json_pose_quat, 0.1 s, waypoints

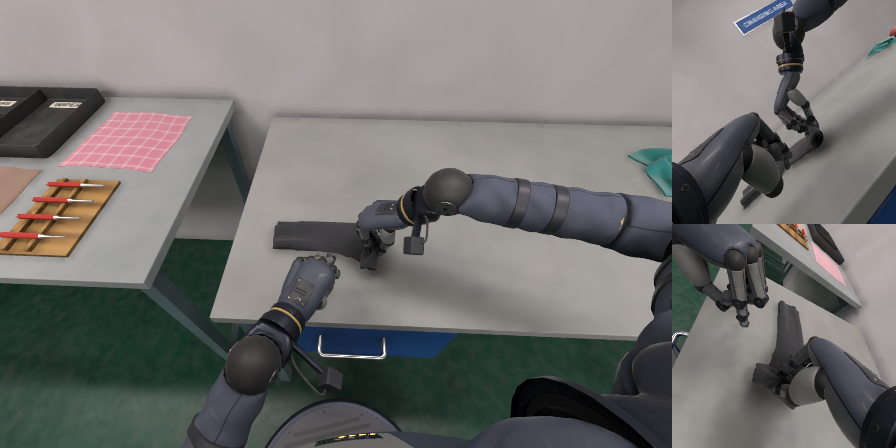R 443 -165 852, -3 -3 -100, 62 78 -5, 4, tips 15 33 126, 21 52 126, 4 53 126, -13 48 122, -28 49 110. L 388 -68 868, 50 -41 -76, -59 48 -65, 0, tips 21 -44 80, 18 -48 125, 6 -43 75, -10 -40 66, -22 -38 60. Base. Head -12 52. Camera 124 -16 1375, 60 -13 -79, -21 -98 0
{"right": {"position": [0.443, -0.165, 0.852], "rotation": [0.010, -0.330, -0.944, 0.021], "gripper": 0.004, "thumb": [0.015, 0.033, 0.126], "index": [0.021, 0.052, 0.126], "middle": [0.004, 0.053, 0.126], "ring": [-0.013, 0.048, 0.122], "little": [-0.028, 0.049, 0.110]}, "left": {"position": [0.388, -0.068, 0.868], "rotation": [0.147, -0.403, 0.848, -0.311], "gripper": 0.000, "thumb": [0.021, -0.044, 0.080], "index": [0.018, -0.048, 0.125], "middle": [0.006, -0.043, 0.075], "ring": [-0.010, -0.040, 0.066], "little": [-0.022, -0.038, 0.060]}, "base": [0.000, 0.000, 0.000], "head": [-0.209, 0.907]}

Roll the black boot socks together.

{"right": {"position": [0.453, -0.158, 0.863], "rotation": [0.024, -0.309, -0.948, 0.072], "gripper": 0.000, "thumb": [0.017, 0.053, 0.119], "index": [0.020, 0.040, 0.121], "middle": [0.004, 0.049, 0.124], "ring": [-0.012, 0.047, 0.122]}, "left": {"position": [0.388, -0.069, 0.868], "rotation": [0.145, -0.397, 0.851, -0.312], "thumb": [0.021, -0.045, 0.080], "index": [0.017, -0.048, 0.124], "middle": [0.006, -0.043, 0.074], "little": [-0.023, -0.039, 0.061]}, "base": [0.000, 0.000, 0.001], "head": [-0.207, 0.906]}
